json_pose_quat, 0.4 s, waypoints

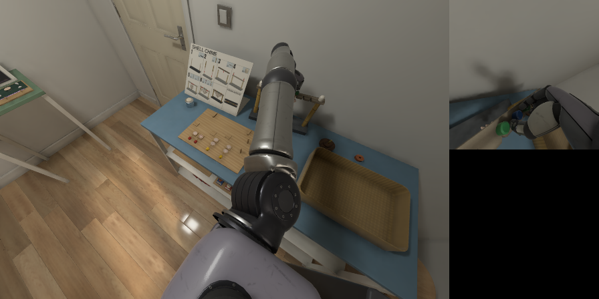R 188 -764 1026, -3 -6 -100, -86 -51 6, 13, tips 13 22 104, 13 58 105, 5 37 62, -8 34 55. Base. Head -55 58. Camera 90 -61 1490, 30 -43 -85, -82 -57 0
{"arm": {"position": [0.188, -0.764, 1.026], "rotation": [0.032, 0.869, -0.493, 0.000], "gripper": 0.013, "thumb": [0.013, 0.022, 0.104], "index": [0.013, 0.058, 0.105], "middle": [0.005, 0.037, 0.062], "ring": [-0.008, 0.034, 0.055]}, "base": [0.000, 0.000, 0.000], "head": [-0.961, 1.011]}

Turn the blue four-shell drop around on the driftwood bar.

{"arm": {"position": [0.187, -0.763, 1.027], "rotation": [0.031, 0.869, -0.493, 0.000], "gripper": 0.008, "thumb": [0.013, 0.025, 0.104], "index": [0.013, 0.054, 0.105]}}
